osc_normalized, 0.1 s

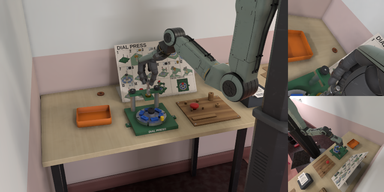R 569 81 973, 2 0 -100, 97 26 2, 14, tips 19 39 148, 31 72 150, 8 72 150, -14 52 68. Base. Camera -532 768 1588, 76 -45 -47, -52 -85 -1

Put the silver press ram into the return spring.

[0.003, -0.003, -0.038, 0.000, 0.000, 0.000, 1.00, 0.000, 0.000, 0.000, 0.000, 0.000, 0.000, 0.000, 0.000, 0.000, 0.000, 0.000, 0.000, 0.000, 0.000, 0.000]
